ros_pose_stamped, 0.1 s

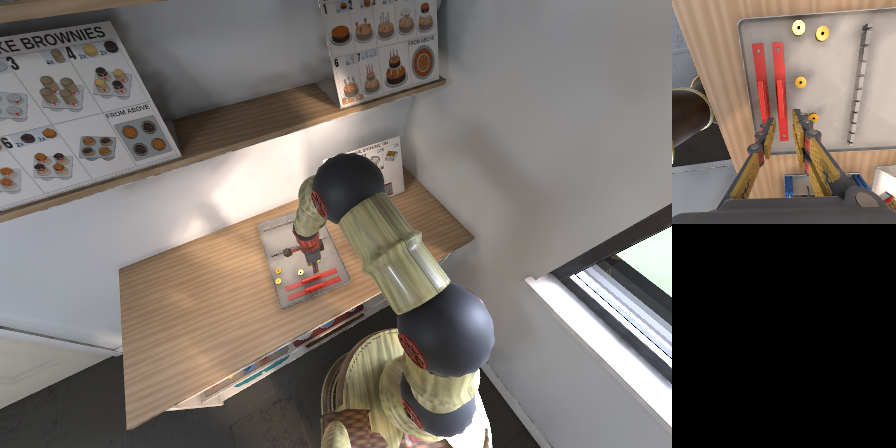R 483 234 941, 0 -2 -100, 96 27 0, 27. Base. Camera 48 190 1865, 56 -6 -83, -9 -100 0
pose: {position: {x: 0.4825, y: 0.2341, z: 0.9407}, orientation: {x: 0.602, y: 0.798, z: -0.006, w: 0.007}}
gripper: {position: 0.0270}
base: {forward: 0.0000, left: 0.0000, turn_left: 0.000}

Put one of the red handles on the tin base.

pose: {position: {x: 0.4733, y: 0.2528, z: 0.9126}, orientation: {x: 0.603, y: 0.798, z: -0.003, w: 0.000}}
base: {forward: 0.0000, left: -0.0002, turn_left: 0.000}
